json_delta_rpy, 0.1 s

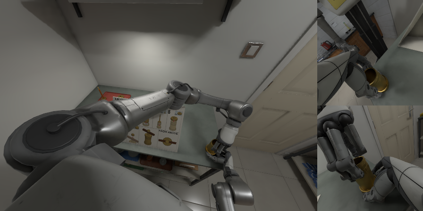R 504 -108 16, 36 77 -53, 90 -43 -1, 37, tips 13 14 134, 16 87 135, 7 48 68, -11 46 60. L 508 -102 91, 0 1 -100, 100 4 0, 58, tips 12 -13 134, 26 -88 136, 7 -87 136, -11 -43 71. Base. Head 32 47. Camera 122 41 683, 58 36 -73, 53 -85 0

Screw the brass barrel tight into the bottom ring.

{"right": {"grip": 0.22}, "left": {"position": {"x": -0.1, "y": -0.1, "z": 0.3}, "rotation": {"roll": 0.0, "pitch": 0.0, "yaw": -0.4}, "grip": 0.47, "index": {"index_x": 0.0, "index_y": 1.1, "index_z": 0.0}, "middle": {"middle_x": 0.0, "middle_y": 1.5, "middle_z": 0.0}}}
